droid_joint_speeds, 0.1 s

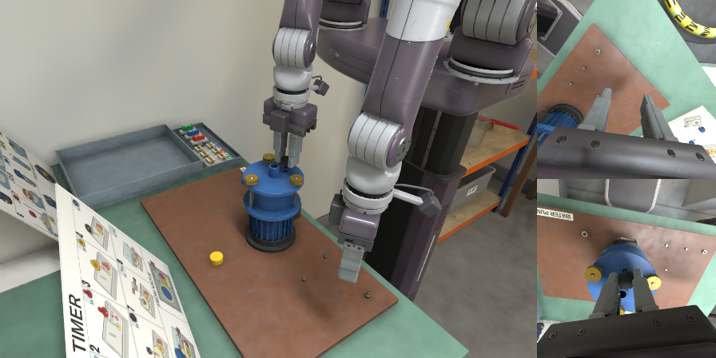R joints -34 18 57 80 0 24 13, 357 9 220, 0 0 -100, -35 94 0, 23. L joints 13 38 36 92 0 14 -67, 415 269 179, 1 0 -100, 81 58 1, 46. Torso joints 936. Base. Camera 784 547 639, -48 -67 -57, -83 56 3

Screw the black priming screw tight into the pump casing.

[-0.01, 0.05, 0.04, -0.01, 0.00, -0.09, 0.01, 1.00, 0.00, 0.00, 0.00, 0.00, 0.00, 0.00, 0.00, 0.51, 0.000, 0.000, 0.000, 0.00]
